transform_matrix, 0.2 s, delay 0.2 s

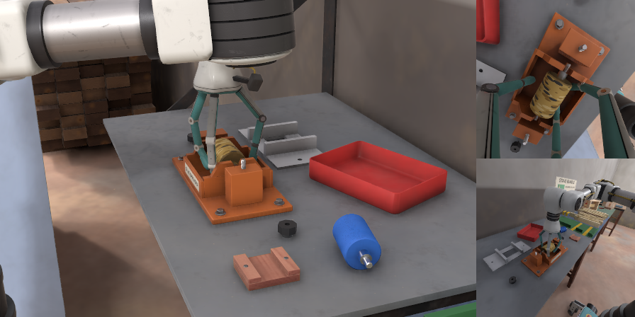R 463 45 838, 0 0 -100, -99 -11 0, 62, tips 0 -56 199, 23 17 199, -24 16 200. Camera 270 -1012 1297, 19 90 -38, 98 -21 -2
matrix: 0.108 -0.994 0.000 0.463 -0.994 -0.108 0.000 0.045 0.000 0.000 -1.000 0.838; gripper: 0.062; thumb: 0.000 -0.056 0.199; index: 0.023 0.017 0.199; middle: -0.024 0.016 0.200

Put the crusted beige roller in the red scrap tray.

matrix: 0.109 -0.994 0.001 0.464 -0.994 -0.109 0.001 0.045 -0.001 -0.001 -1.000 0.837; gripper: 0.033; thumb: 0.000 -0.034 0.199; index: 0.015 0.000 0.199; middle: -0.013 0.002 0.199
